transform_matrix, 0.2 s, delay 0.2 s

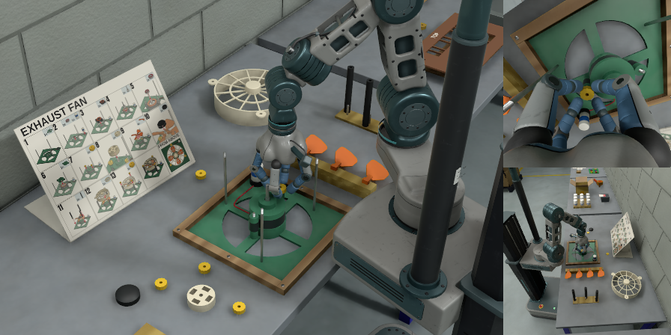R 357 137 887, 0 0 -100, 84 54 0, 29, tips 0 -23 156, 24 0 156, 0 25 157, -24 0 157. Base. Camera -609 1089 2024, 58 -52 -63, -67 -74 0
matrix: -0.538 0.843 0.003 0.357 0.843 0.538 -0.002 0.137 -0.003 0.002 -1.000 0.887; gripper: 0.029; thumb: 0.000 -0.023 0.156; index: 0.024 0.000 0.156; middle: 0.000 0.025 0.157; ring: -0.024 0.000 0.157
base: 0.000 0.000 0.000

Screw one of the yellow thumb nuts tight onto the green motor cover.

matrix: -0.546 0.838 0.003 0.357 0.838 0.546 -0.002 0.140 -0.003 0.002 -1.000 0.911; gripper: 0.032; thumb: 0.000 -0.025 0.156; index: 0.027 0.000 0.157; middle: 0.000 0.026 0.157; ring: -0.026 0.000 0.157
